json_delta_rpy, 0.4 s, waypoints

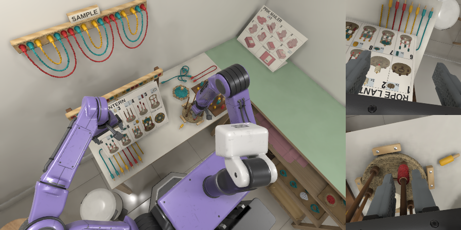R 367 -320 93, 0 0 -100, 6 100 0, 27. L 452 165 366, 0 0 -100, 0 100 0, 94. Base. Camera 121 182 1096, 30 -34 -89, -62 -78 9

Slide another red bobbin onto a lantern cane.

{"right": {"position": {"x": -4.5, "y": -2.8, "z": 89.8}, "rotation": {"roll": 0.0, "pitch": 0.1, "yaw": 0.0}}, "left": {"position": {"x": 0.1, "y": 0.0, "z": 0.0}}}
